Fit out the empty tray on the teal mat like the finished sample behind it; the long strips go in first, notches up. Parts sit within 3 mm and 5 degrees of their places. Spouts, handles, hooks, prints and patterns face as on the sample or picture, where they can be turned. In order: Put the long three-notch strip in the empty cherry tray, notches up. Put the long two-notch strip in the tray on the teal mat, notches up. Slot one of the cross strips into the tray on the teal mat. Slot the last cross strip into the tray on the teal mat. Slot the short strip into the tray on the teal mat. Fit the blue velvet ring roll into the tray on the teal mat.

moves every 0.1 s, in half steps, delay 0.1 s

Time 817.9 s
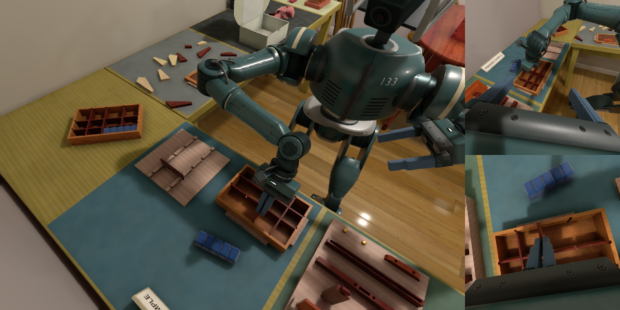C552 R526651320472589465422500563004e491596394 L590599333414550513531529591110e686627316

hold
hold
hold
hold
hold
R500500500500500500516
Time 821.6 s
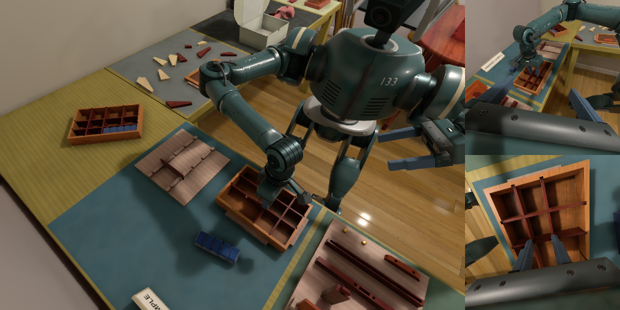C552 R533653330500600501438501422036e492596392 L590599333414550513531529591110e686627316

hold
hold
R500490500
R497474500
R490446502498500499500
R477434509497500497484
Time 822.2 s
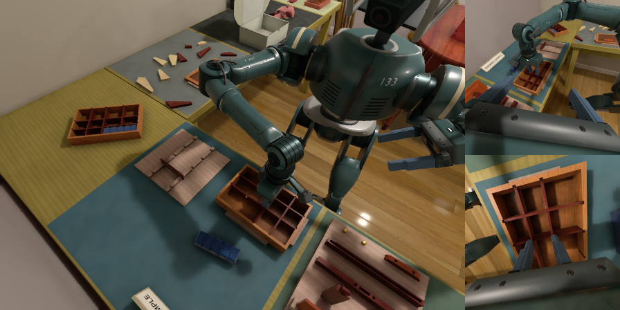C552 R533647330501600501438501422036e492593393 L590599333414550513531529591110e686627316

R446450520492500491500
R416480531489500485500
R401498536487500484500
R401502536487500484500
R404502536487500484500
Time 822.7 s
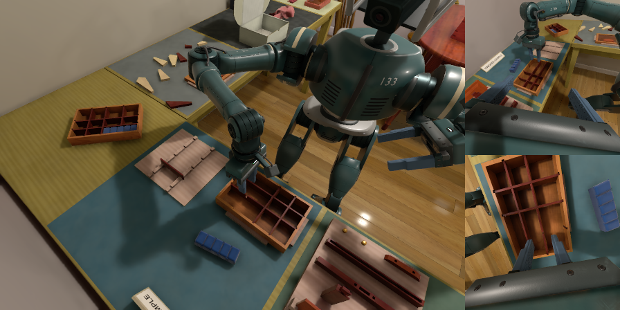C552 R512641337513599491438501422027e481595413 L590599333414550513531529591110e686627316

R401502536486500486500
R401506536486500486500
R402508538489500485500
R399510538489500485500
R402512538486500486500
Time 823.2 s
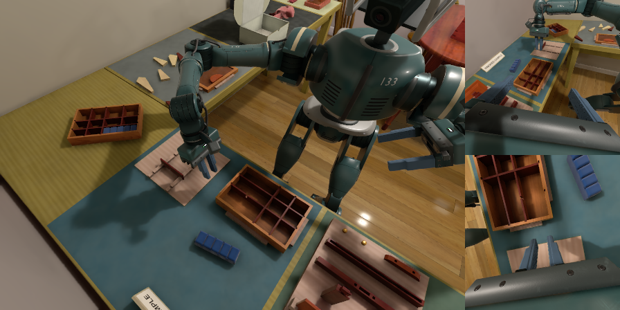C552 R486642347527594479438500421020e477601433 L590599333414550513531529591110e686627316

R402512538486500486500e498508540
R406512536489500485500e499504523
R420514529489500488500
R438518523492500491500
R464522514
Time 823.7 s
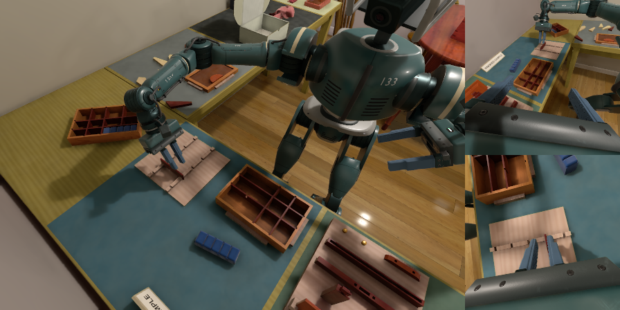C552 R463646356539587469438499422020e477603439 L590599333414550513531529591110e686627316

R485524505498500499500
R496516502
hold
hold
hold
hold
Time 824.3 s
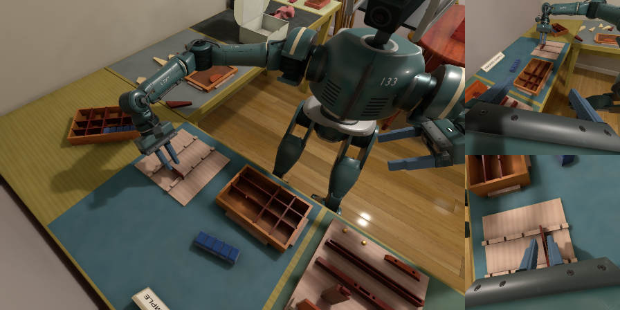C552 R461649356539586468438499422020e477604439 L590599333414550513531529591110e686627316

R500514500501500498500
R501528498503500497500
R501536498
R500530500
R502518501
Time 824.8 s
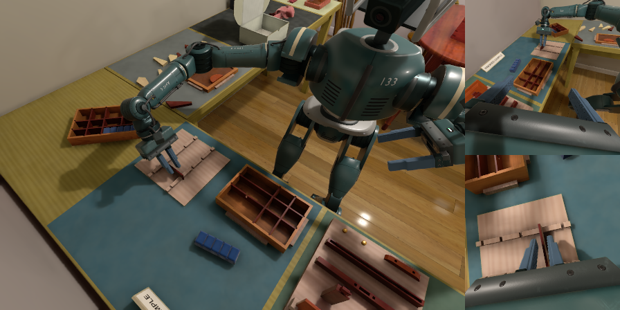C552 R461655356541586469438501422020e477606438 L590599333414550513531529591110e686627316

hold
hold
R499500502500500500480
hold
hold
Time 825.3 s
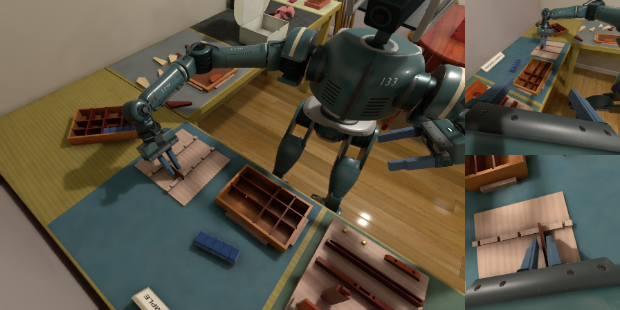C552 R462656356541586469438501422008e477606438 L590599333414550513531529591110e686627316

hold
hold
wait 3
R500486500
R500470500
R504440498
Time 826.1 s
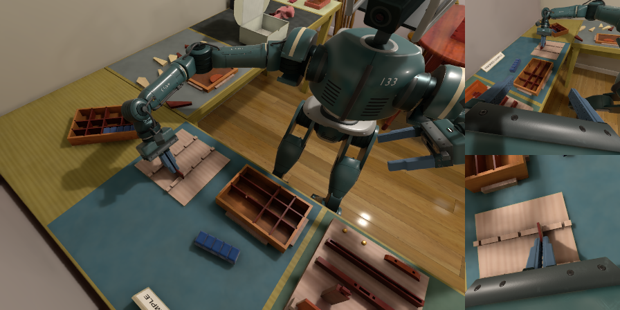C552 R461653356541586469438501422004e477606438 L590599333414550513531529591110e686627316

R512422492500506500500
R536434476502532501500
R565460461500558500500
R580480455497570500500
R584488453497572500500
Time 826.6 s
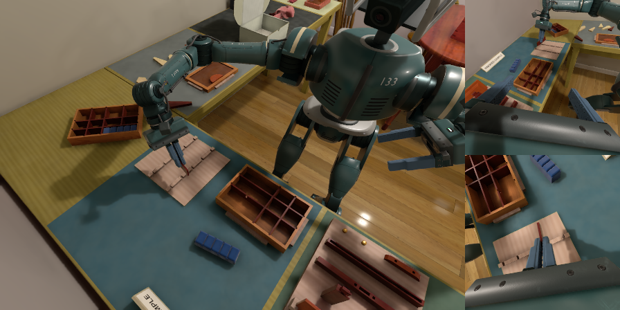C552 R473640350526587458415500448004e477602445 L590599333414550513531529591110e686627316

R586494455498572499500e503486503
R583498458500570497500
R582500459500570497500
R579504460500570497500
R582506459500572497500
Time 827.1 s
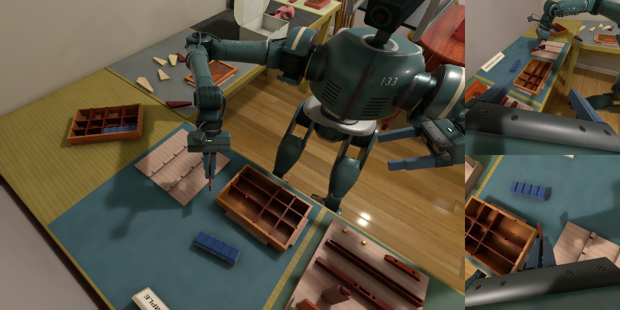C552 R495640338495587451400500510004e477599437 L590599333414550513531529591110e686627316

R585508459501574498500
R579512462500570500500e523484375
R562518474500558500500
R540522484498540499500
R518526491500520497500
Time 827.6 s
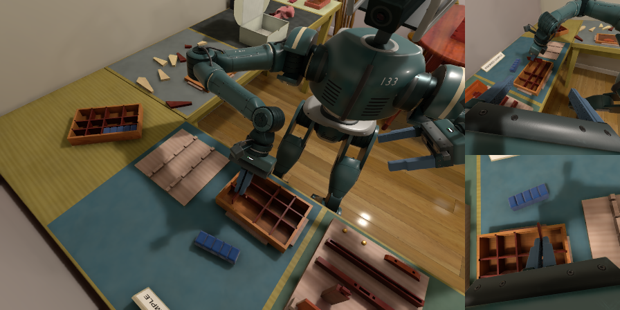C552 R513643330470587461420500561004e482597411 L590599333414550513531529591110e686627316

R508524496
R503516500
hold
hold
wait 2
R497502500499500502500
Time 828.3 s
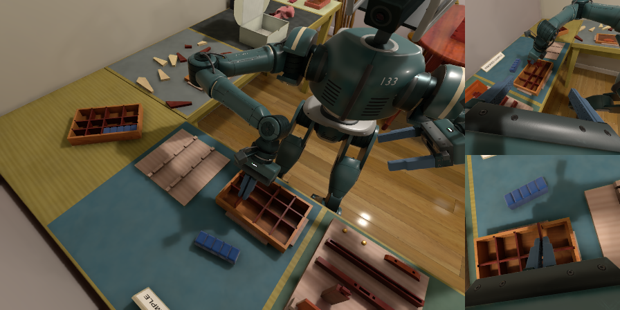C552 R514647330470587461422500563004e483599409 L590599333414550513531529591110e686627316

R497506500497500503500
R500510500
R500510500
R500510500
R500510500
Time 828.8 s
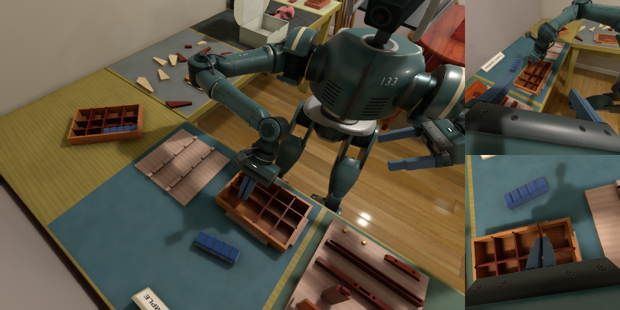C552 R513649330468586460422500563004e482600409 L590599333414550513531529591110e686627316

R500510500
R500508500
R500506500
hold
hold
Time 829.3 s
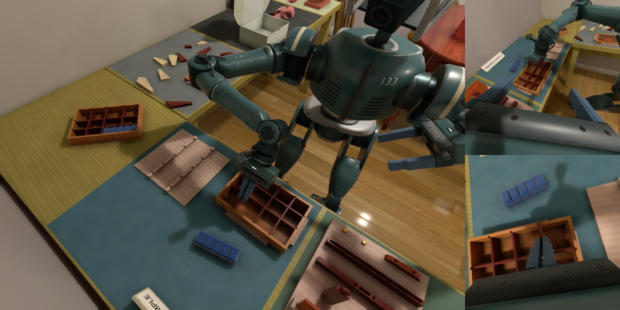C552 R513650330468586460422500563004e482600409 L590599333414550513531529591110e686627316

hold
R500504500
R500510500
R500514500
R500514500
R500516500
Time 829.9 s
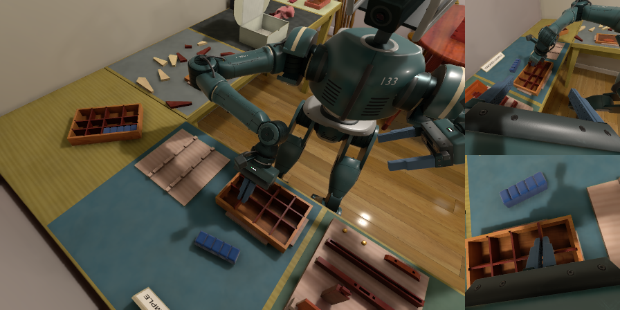C552 R513652330468586460422500563004e482601409 L590599333414550513531529591110e686627316

R500518500
R500518500
R500518500
R500518500
R500518500
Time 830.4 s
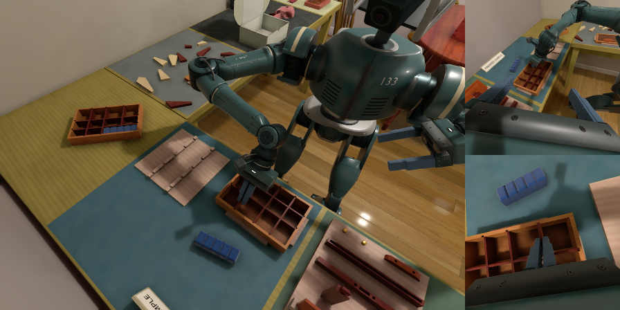C552 R513655330468586460422500563004e483603409 L590599333414550513531529591110e686627316

R500518500
R502516501
R502512501
R500500500
hold
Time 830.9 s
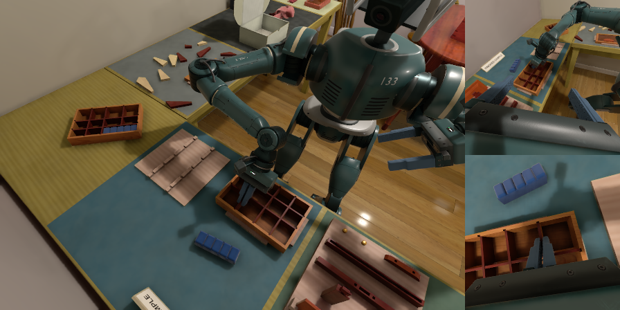C552 R513656330468586461422500563004e483603409 L590599333414550513531529591110e686627316

hold
hold
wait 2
R500500500500500500516
hold
hold
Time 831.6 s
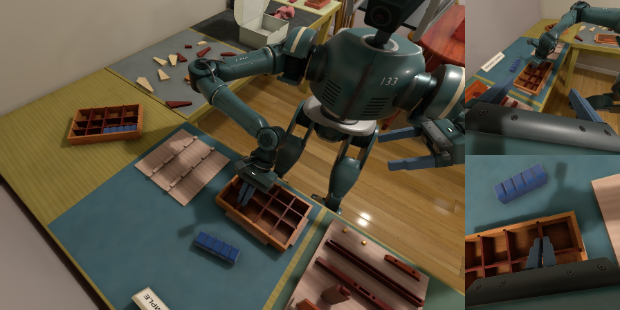C552 R513656330468586461422500563014e483604409 L590599333414550513531529591110e686627316

hold
hold
hold
R500486500
R497470500
R487444500
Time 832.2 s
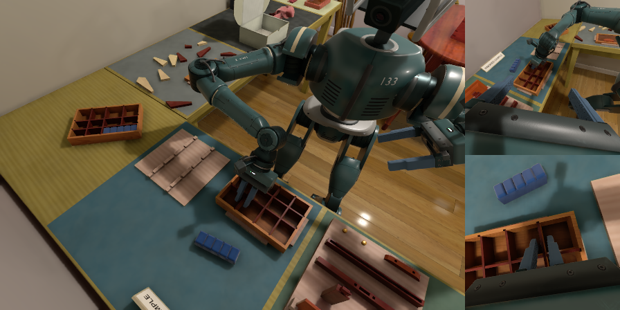C552 R513654330468586460422500563020e482602409 L590599333414550513531529591110e686627316

R472428499
R443432499
R426452500502500501500
R435468500
R459480499
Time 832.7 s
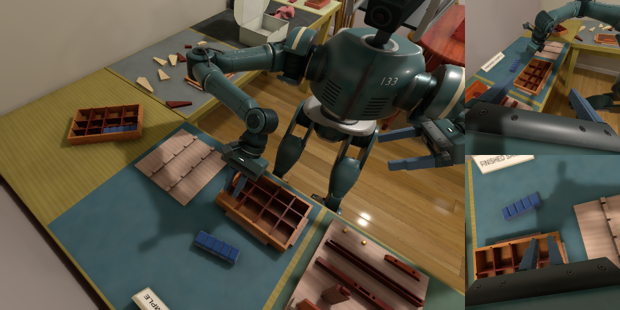C552 R501639330468586461422500563020e480597416 L590599333414550513531529591110e686627316

R480492499
hold
hold
hold
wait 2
B504500503
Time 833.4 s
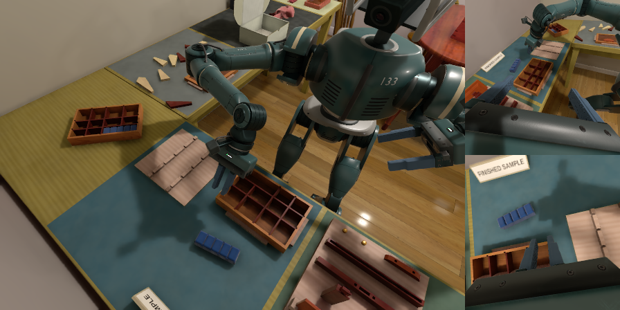C552 R497638330468586461422500563020e480597417 L590599333414550513531529591110e686627316

B508499505
B508499505
hold
hold
R502498501
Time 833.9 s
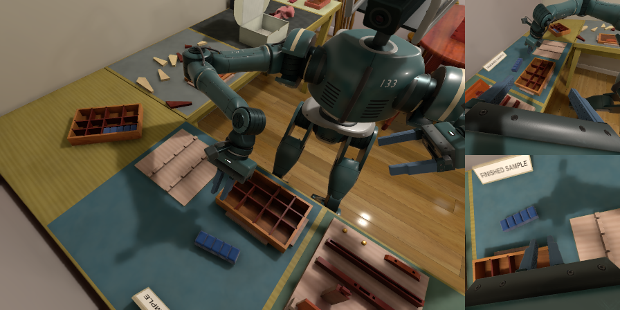C552 R497638326469586461421500562020e478597414 L589599331414550512530529591110e686627315

hold
hold
R500500494500492500529
R499500489500482500500
R500502479500466500500
R502502470503452500500
